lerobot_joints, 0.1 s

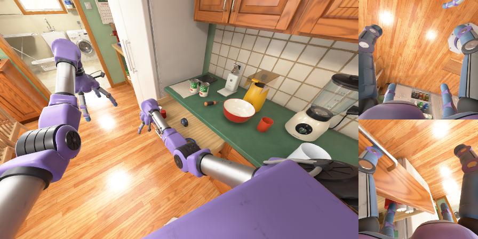R joints 43 -15 51 14 -85 6, 806 -75 88, 39 7 -92, 81 46 37, 195, tips 0 -108 180, 110 0 179, 0 109 179, -109 0 179. L joints 74 -6 40 59 -154 149, 779 202 374, -1 7 -100, -17 -98 -7, 195, tips 0 110 179, 110 0 179, 0 -110 179, -110 0 179. Camera 95 -32 791, 66 -28 -70, -39 -92 0
{"right_j1.pos": 42.8, "right_j2.pos": -14.8, "right_j3.pos": 51.1, "right_j4.pos": 13.8, "right_j5.pos": -84.9, "right_j6.pos": 5.7, "right_grip.pos": 100, "right_thumb_x.pos": 0.0, "right_thumb_y.pos": -107.5, "right_thumb_z.pos": 179.7, "right_index_x.pos": 109.5, "right_index_y.pos": 0.0, "right_index_z.pos": 178.9, "right_middle_x.pos": 0.0, "right_middle_y.pos": 109.5, "right_middle_z.pos": 178.9, "right_ring_x.pos": -109.5, "right_ring_y.pos": 0.0, "right_ring_z.pos": 178.9, "left_j1.pos": 74.4, "left_j2.pos": -6.2, "left_j3.pos": 39.7, "left_j4.pos": 58.7, "left_j5.pos": -153.8, "left_j6.pos": 148.6, "left_grip.pos": 100, "left_thumb_x.pos": 0.0, "left_thumb_y.pos": 109.8, "left_thumb_z.pos": 178.8, "left_index_x.pos": 109.9, "left_index_y.pos": 0.0, "left_index_z.pos": 178.8, "left_middle_x.pos": 0.0, "left_middle_y.pos": -109.8, "left_middle_z.pos": 178.8, "left_ring_x.pos": -109.9, "left_ring_y.pos": 0.0, "left_ring_z.pos": 178.8}

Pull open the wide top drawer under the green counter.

{"right_j1.pos": 44.3, "right_j2.pos": -15.7, "right_j3.pos": 48.4, "right_j4.pos": 13.1, "right_j5.pos": -85.2, "right_j6.pos": 9.1, "right_grip.pos": 100, "right_thumb_x.pos": 0.0, "right_thumb_y.pos": -106.5, "right_thumb_z.pos": 179.7, "right_index_x.pos": 109.3, "right_index_y.pos": 0.0, "right_index_z.pos": 179.0, "right_middle_x.pos": 0.0, "right_middle_y.pos": 109.3, "right_middle_z.pos": 179.0, "right_ring_x.pos": -109.3, "right_ring_y.pos": 0.0, "right_ring_z.pos": 179.0, "left_j1.pos": 74.4, "left_j2.pos": -6.1, "left_j3.pos": 39.7, "left_j4.pos": 58.7, "left_j5.pos": -153.8, "left_j6.pos": 148.6, "left_grip.pos": 100, "left_thumb_x.pos": 0.0, "left_thumb_y.pos": 109.8, "left_thumb_z.pos": 178.8, "left_index_x.pos": 109.9, "left_index_y.pos": 0.0, "left_index_z.pos": 178.8, "left_middle_x.pos": 0.0, "left_middle_y.pos": -109.9, "left_middle_z.pos": 178.8, "left_ring_x.pos": -109.9, "left_ring_y.pos": 0.0, "left_ring_z.pos": 178.8}
